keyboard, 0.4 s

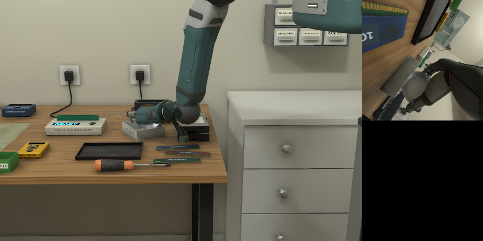R -110 370 1367, -6 23 97, -100 2 -7, 82, tips 15 -5 125, 21 94 125, 4 91 125. Camera 444, 0 27 96, 100 0 0

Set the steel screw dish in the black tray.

> w1 k1 x15
